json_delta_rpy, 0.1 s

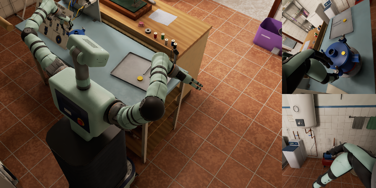R 369 -393 480, 68 -20 -71, -26 -96 2, 81, tips 13 -10 103, 18 89 104, 3 90 105. L 407 611 261, -9 8 -99, -75 65 13, 26, tips 14 -20 105, 20 -59 106, 6 -59 105. Base. Camera -447 -715 1438, 49 38 -79, 63 -78 1

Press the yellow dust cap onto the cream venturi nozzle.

{"left": {"position": {"x": 0.4, "y": 0.2, "z": 0.5}}}
